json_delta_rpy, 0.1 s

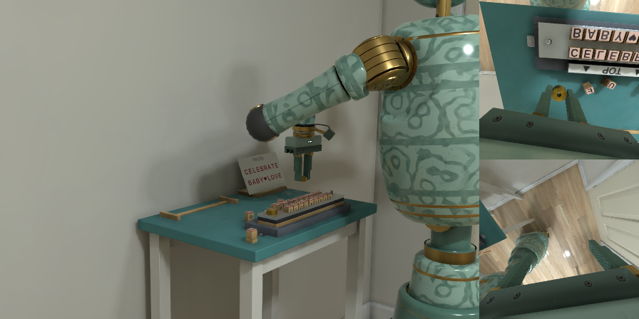R 339 -458 342, 0 0 -100, 0 -100 0, 110. L 436 98 92, 1 0 -100, -4 100 0, 26. Base. Camera -787 1314 438, 77 -62 -17, -62 -78 1

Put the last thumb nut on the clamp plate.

{"left": {"position": {"x": -16.6, "y": -8.8, "z": -0.1}, "rotation": {"roll": 0.2, "pitch": 0.3, "yaw": 8.3}, "grip": 0.00}}
